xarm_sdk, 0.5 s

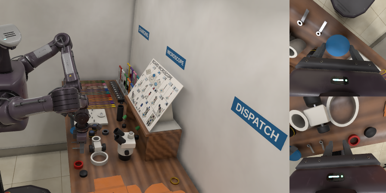R 395 -129 62, 0 0 -100, -14 -99 0, 32. L 384 77 49, 0 0 -100, -51 86 0, 78. Base. Camera 290 -1206 942, 33 83 -45, 94 -31 11
right.set_servo_cartesian([395.2, -128.6, 62.1, 179.9, 0.0, -8.2])
right.set_gripper_position(247)
left.set_servo_cartesian([384.4, 77.1, 48.7, 179.9, 0.0, -149.4])
left.set_gripper_position(601)
base.move(0.0, 0.0, 0.0)

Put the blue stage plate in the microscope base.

right.set_servo_cartesian([396.0, -83.0, 62.0, 180.1, 0.1, -8.2])
left.set_servo_cartesian([406.7, 146.0, 94.1, 179.9, -0.3, -137.0])
left.set_gripper_position(495)
base.move(-0.2, -0.1, 0.0)
